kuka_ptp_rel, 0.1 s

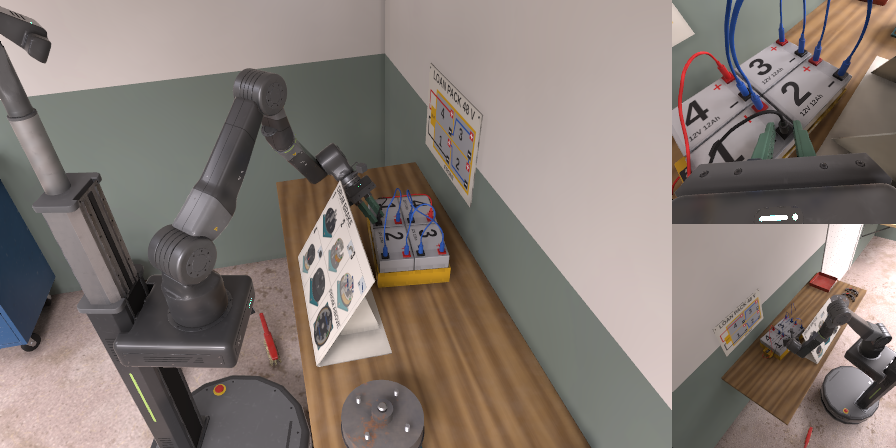R joints -58 57 86 -58 58 135, 514 359 122, 59 -42 -69, -57 -82 1, 25. Torso joints 523. Base. Camera 525 -834 1013, -9 79 -61, 100 7 -6

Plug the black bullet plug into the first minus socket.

PTP_REL {A1 -0.14, A2 -0.19, A3 0.05, A4 0.15, A5 0.14, A6 -0.09}
